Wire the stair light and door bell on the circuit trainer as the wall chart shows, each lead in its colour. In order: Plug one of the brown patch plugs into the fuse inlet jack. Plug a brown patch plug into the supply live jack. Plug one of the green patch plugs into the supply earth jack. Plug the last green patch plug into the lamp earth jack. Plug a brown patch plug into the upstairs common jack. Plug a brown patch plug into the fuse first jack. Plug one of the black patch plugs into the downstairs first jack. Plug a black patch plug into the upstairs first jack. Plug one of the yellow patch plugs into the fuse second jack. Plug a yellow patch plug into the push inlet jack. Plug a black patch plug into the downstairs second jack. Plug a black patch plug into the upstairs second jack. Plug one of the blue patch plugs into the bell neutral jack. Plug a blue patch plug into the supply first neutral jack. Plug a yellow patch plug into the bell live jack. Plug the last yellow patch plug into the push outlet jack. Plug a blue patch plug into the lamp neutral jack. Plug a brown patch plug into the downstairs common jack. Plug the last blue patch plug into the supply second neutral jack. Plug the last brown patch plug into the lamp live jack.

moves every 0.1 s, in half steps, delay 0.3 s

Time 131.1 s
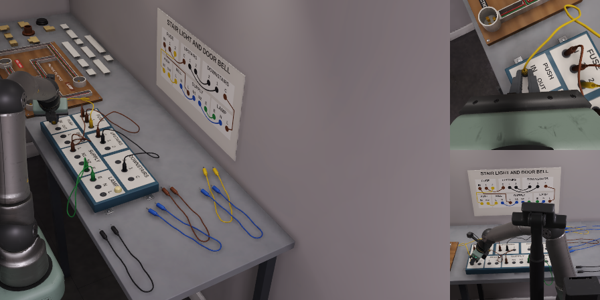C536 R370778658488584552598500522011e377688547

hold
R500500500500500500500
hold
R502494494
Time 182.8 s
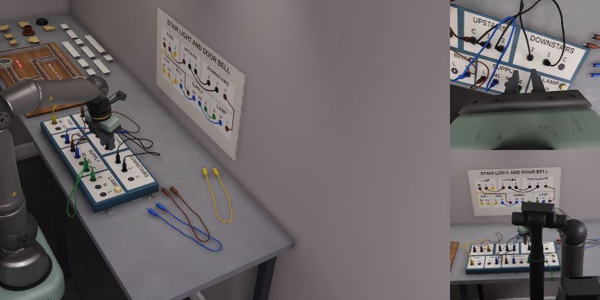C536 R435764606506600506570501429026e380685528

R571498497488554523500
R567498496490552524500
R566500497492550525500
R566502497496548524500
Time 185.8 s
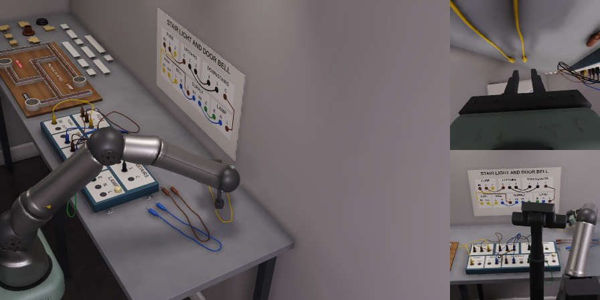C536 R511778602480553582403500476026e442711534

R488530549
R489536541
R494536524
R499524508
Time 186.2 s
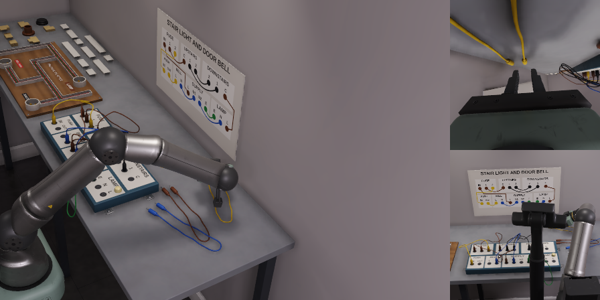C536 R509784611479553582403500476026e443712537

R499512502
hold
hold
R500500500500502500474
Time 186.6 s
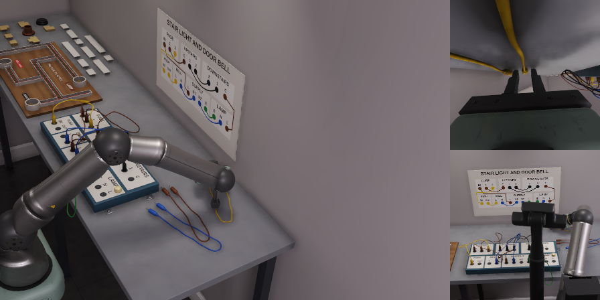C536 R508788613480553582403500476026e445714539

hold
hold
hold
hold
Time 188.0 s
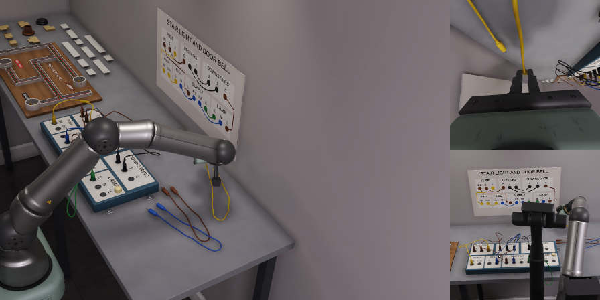C536 R501767616476570567406500466011e433705544

R413460542472486488500
R412470545475484487500
R409478546475484487500
R407486546474486485500
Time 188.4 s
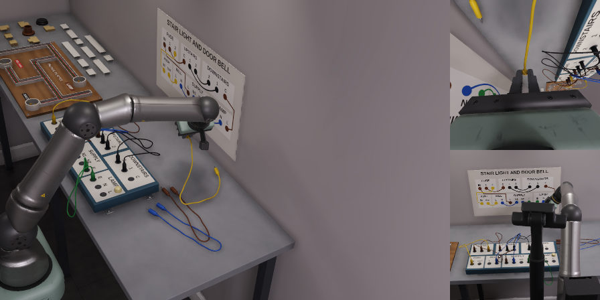C536 R485756623476583550410500457011e420699549

R407490546474486485500
R406494543476486484500
R407498541476484484500
R402500537476484484500
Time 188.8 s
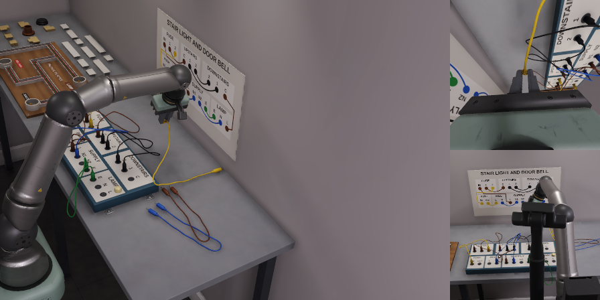C536 R465751633481594530415500447011e409696554

R403504535477486482500
R401504530477486482500
R399504525477486482500
R399508518478486480500
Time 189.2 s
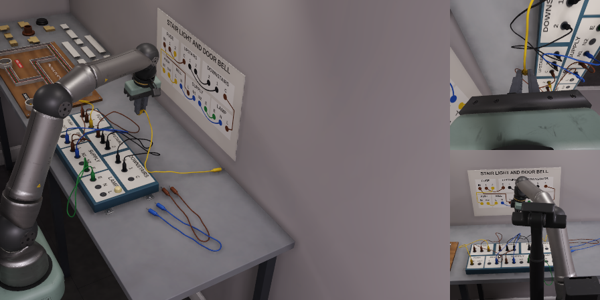C536 R444751642492599511422500437011e400695559

R397510513479486478500
R398514505479484478500
R399518499481484479500
R400522491481486479500
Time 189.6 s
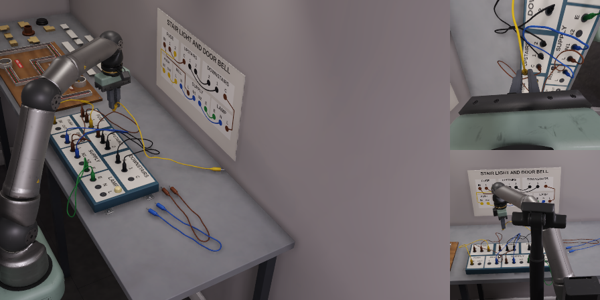C536 R421752646507600494429500429011e390695564

R403530483481486479500
R409542479481486477500
R417552476483486478500
R440558482486488481500
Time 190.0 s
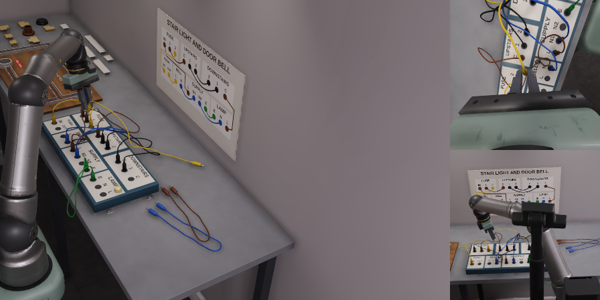C536 R399757645525595481438500421011e381696567

R464556487489490485500
R483540493493494491500
R494522498
R500508500500500500500
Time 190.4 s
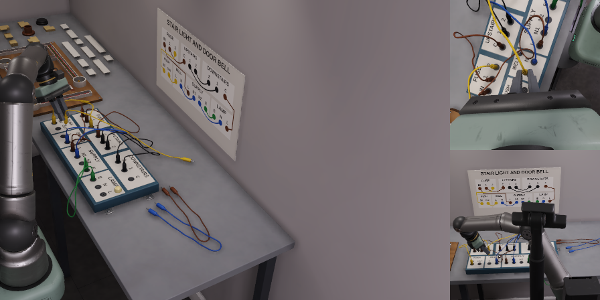C536 R383770641543586473447500415011e374698570

hold
hold
hold
R501504498
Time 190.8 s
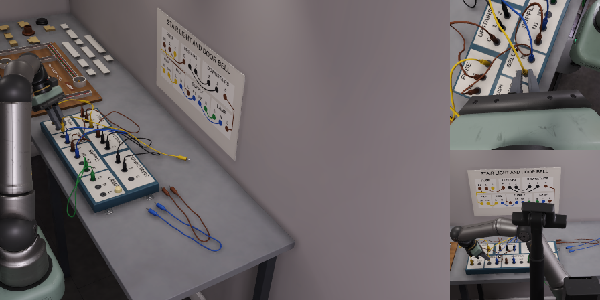C536 R382773640545585472448500415011e373698571

R501510498
R501516498
R500518500
R500518500
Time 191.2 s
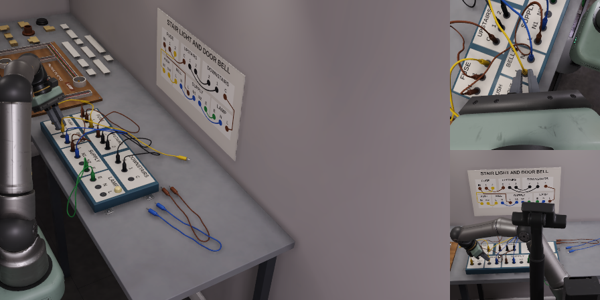C536 R382774640545585472448500415011e373698571

R500518500
R500526500500500500500
R500528500
R500528500
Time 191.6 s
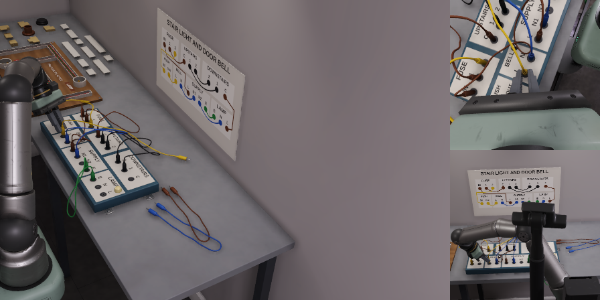C536 R382777640545585472448500415011e373699572

R500520500
R500510500
R500502500
hold
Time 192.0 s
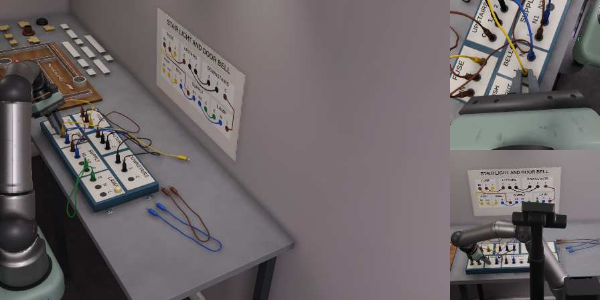C536 R382779640546584472448500415011e373699573

R500500500
hold
hold
R500500500500500500514
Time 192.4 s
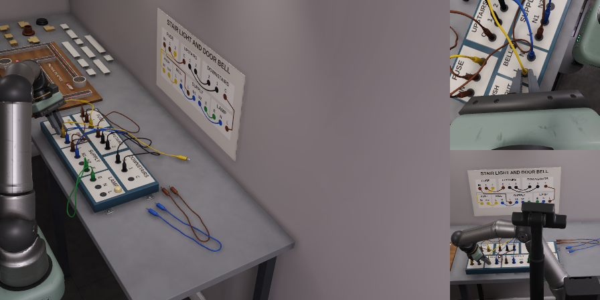C536 R382779640545585473448500415011e373699573

hold
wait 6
R497494503
R491482507
R490466509501492503500
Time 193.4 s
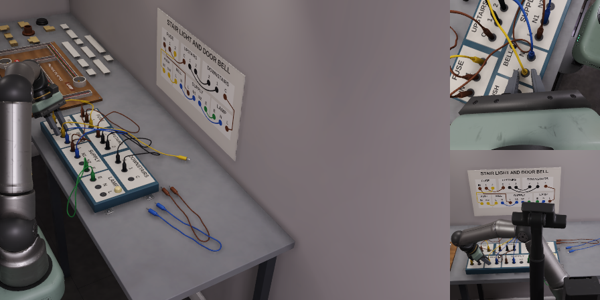C536 R382779640545585473448500415025e373699573

R499450508503478508500
R514444504507464514500
R531450498507456520500
R542458494506452522500
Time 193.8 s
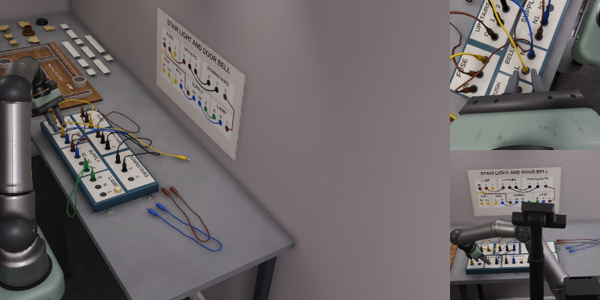C536 R381772642545586477455500411025e373698570

R547468491505450524500
R550474490503448523500
R553478492499450523500
R551482491497450523500
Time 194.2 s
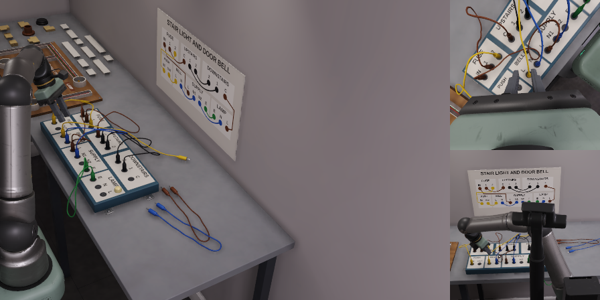C536 R388763641537593494484500401025e379691555

R553484492495450522500
R556486491493450521500
R557490493492450520500
R558492492489450521500
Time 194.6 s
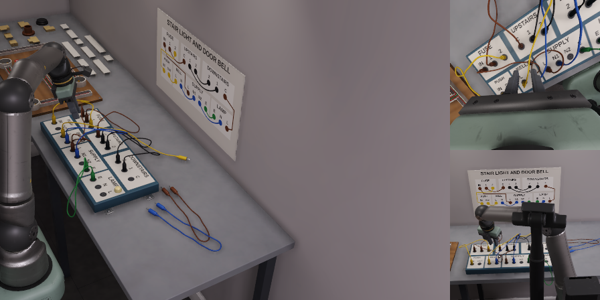C536 R399758639520598505523500403025e383688547

R558494492487450521500
R560496492486450518500
R560498492482448516500
R564498492480446516500
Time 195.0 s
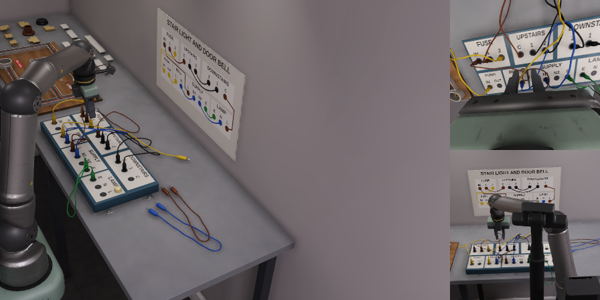C536 R414756637500600501561500421025e389690550

R566498493479446513500
R568500494478444510500
R570502494475440509500
R575502492471438507500
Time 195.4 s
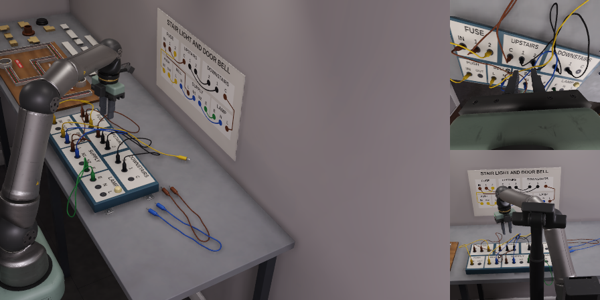C536 R426755636492599487585500447025e399695560

R577504493470436505500
R578506494470434500500
R578510496471434497500
R575514497471434492500
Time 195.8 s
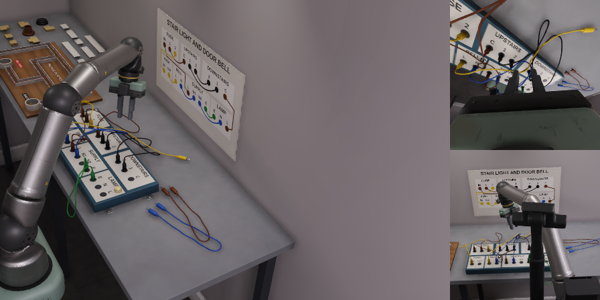C536 R444755634498592462600500496025e409706573

R575520497472434488500
R571526497474434485500
R568534498475434481500
R561544499479434478500
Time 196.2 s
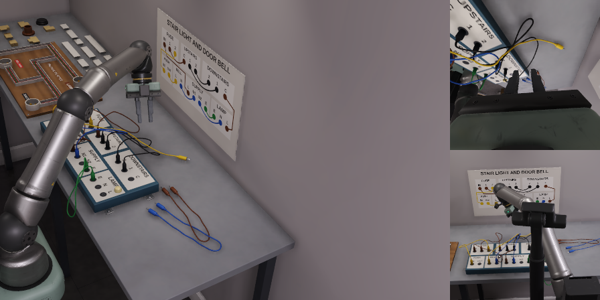C536 R461759633525582448589501545025e412712580

R551554502482434475500
R536556502486436477500
R521556502490444478500
R508546501494458482500
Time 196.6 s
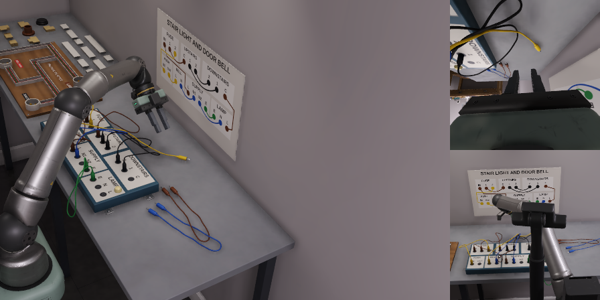C536 R473766633557568454563500578025e409707576

R501530503498474490500
R497514501500488496500
R498506499
R500502500500498500500
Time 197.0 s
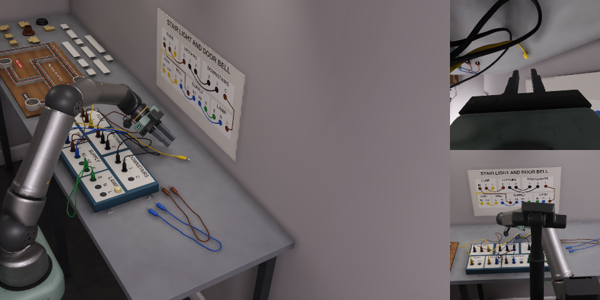C536 R478777633580555475530500595025e405703571

hold
hold
hold
R508506497
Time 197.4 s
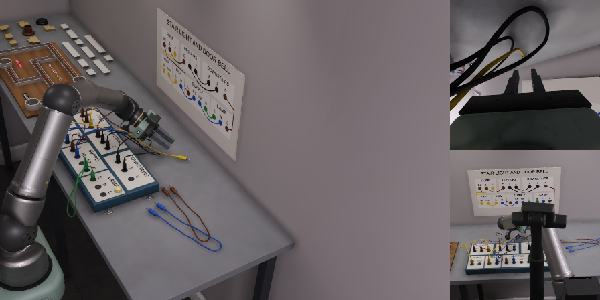C536 R477778633581554478526500596025e405703571

R519512495
R537522489
R545530486
R537536489
R522536494
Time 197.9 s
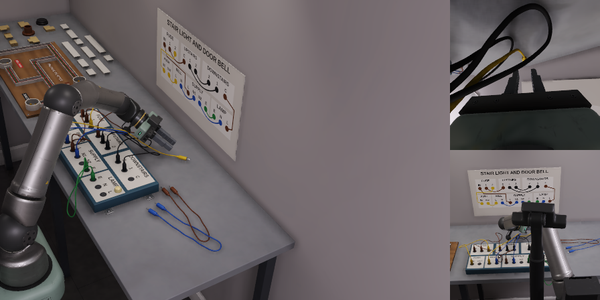C536 R480780632581554478526500596025e407704572

R510524498
R503512499
hold
hold
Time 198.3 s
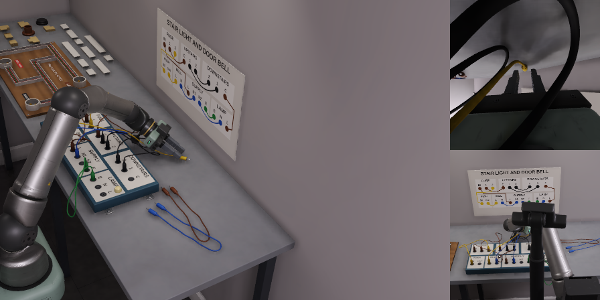C536 R488788630581554478527500596025e410707574

R500498500500500500475
hold
hold
hold
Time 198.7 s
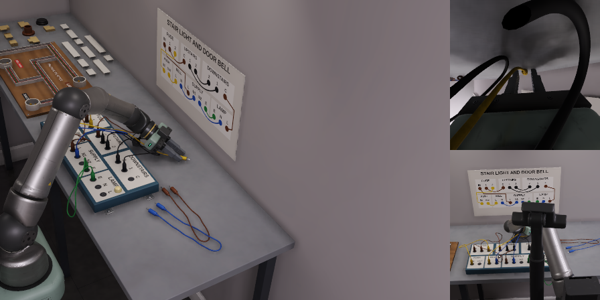C536 R487789630581554478526500596021e410707574

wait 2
R500486500501500503500
R497470501502498505500
R493444501503496514500
R485424505505492524500
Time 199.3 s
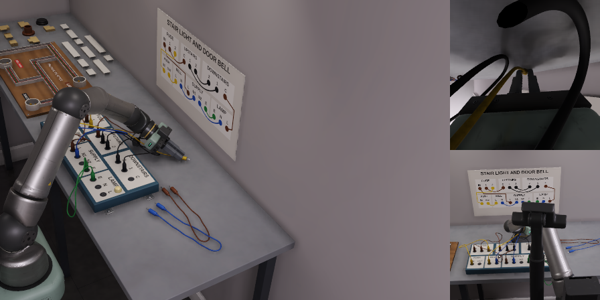C536 R487787630581555478526500596012e410706573

R472412510507490529500
R460414518507490531500
R445422527507490531500
R433432535507490531500
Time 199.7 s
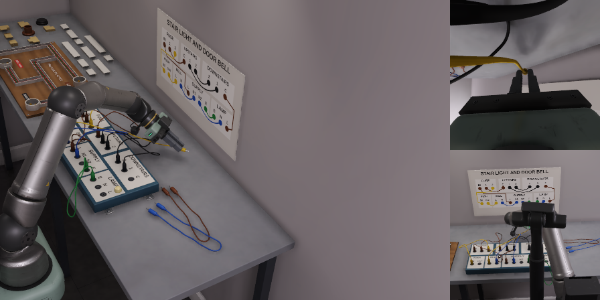C536 R485774631574565483522500598012e407699564

R424446542504490532500
R419458548504488532500
R416470551504488532500
R413478552502490531500
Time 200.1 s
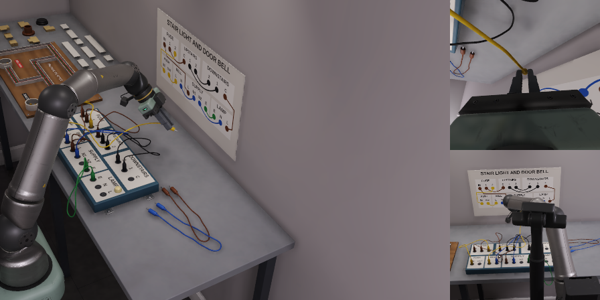C536 R472758638557581492514499599012e405697559

R411488552502490531500e514520530
R407494550501490533500e514522530
R407498546501490533500
R403500544499490532500
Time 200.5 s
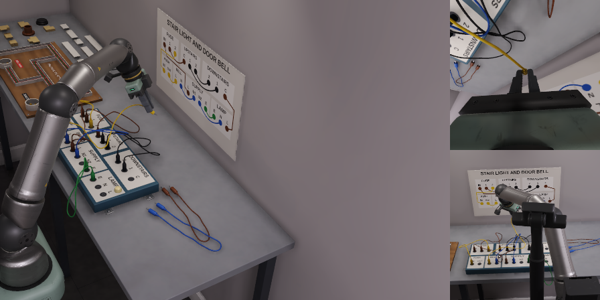C536 R453751649537593498506500600012e406699564

R402502537499490532500
R401506530499490532500
R396508520498488532500
R396510511498488532500
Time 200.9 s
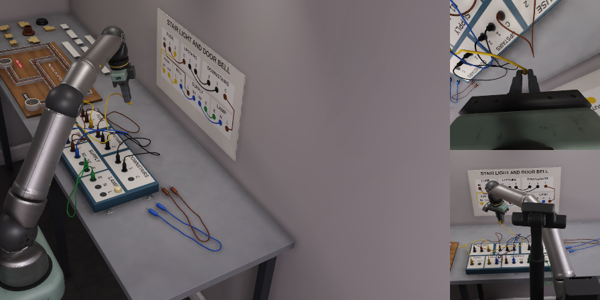C536 R431751659513599500498500600012e408704571

R397514498498490532500
R397520487497490533500
R399526477495490533500
R407532468495490533500
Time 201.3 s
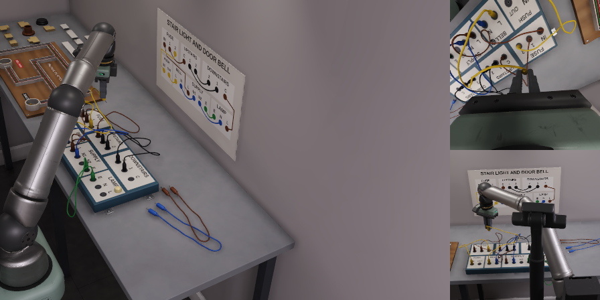C536 R406753662486599498488500599012e407705574

R414542462495490533500
R425552462494490530500
R445558471494490526500
R469556481495492522500
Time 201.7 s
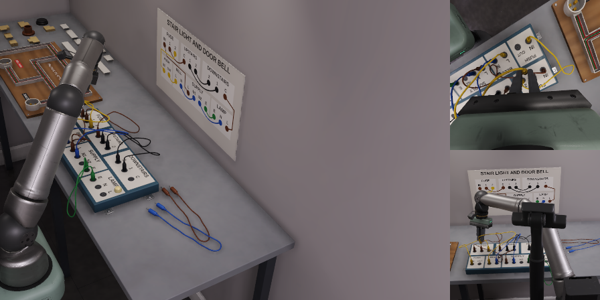C536 R387759657465594494481500598012e408703570

R489540491496496514500
R495520496
hold
R502502501
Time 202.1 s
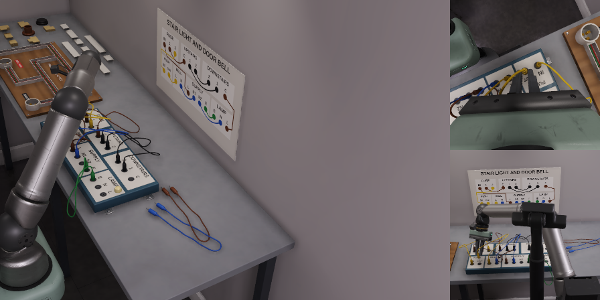C536 R377771651449585487475500597012e413705570

hold
hold
hold
R500504500
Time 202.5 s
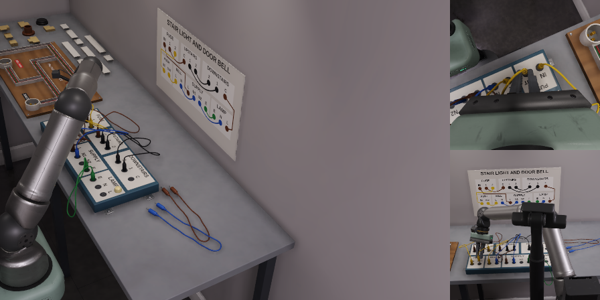C536 R376773651449585487475500597012e413706570

R499510502
R499516502
R500518500
R500518500
R500520500
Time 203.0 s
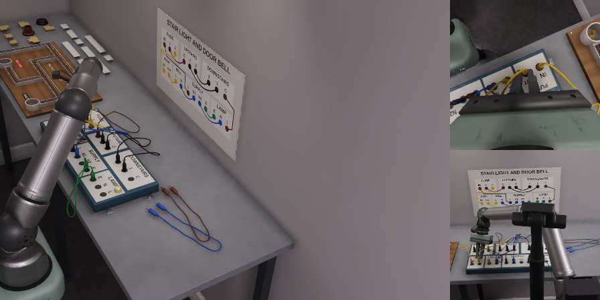C536 R376775651449585487475500597012e413706571

R500526500
R500530500
R500528500
hold
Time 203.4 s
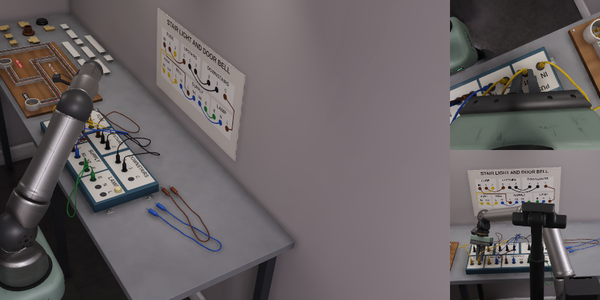C536 R376777651448585487475500597012e414707571

R500512500
R500504500
hold
hold
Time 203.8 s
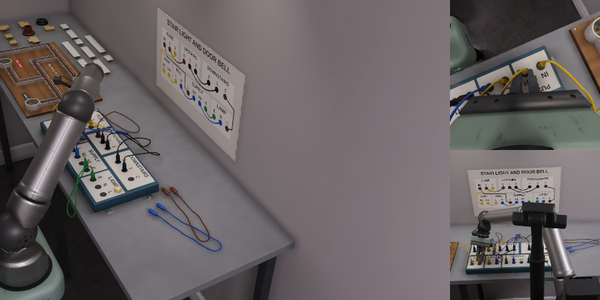C536 R376778651447584487475499597012e414707572

R500500500500500500500
hold
hold
hold
R500500500500500500514
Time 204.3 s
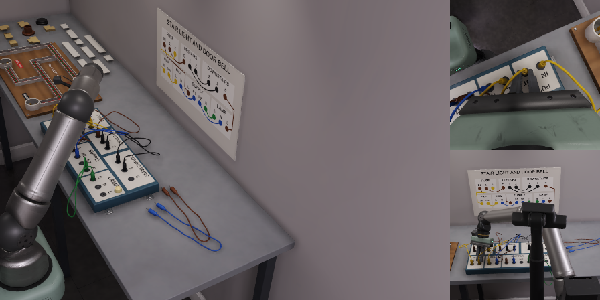C536 R376778651448584487475500597012e414707571

hold
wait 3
R506492502
R512480503501502498500
R520462500500510496500
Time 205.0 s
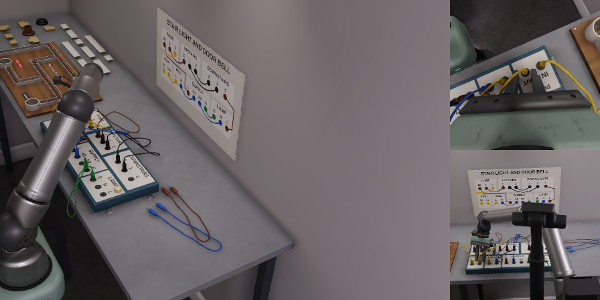C536 R376778651448584487475500597026e414707571

R526448496500522494500
R525446491502536490500
R523448486501546487500
R524452480499548487500
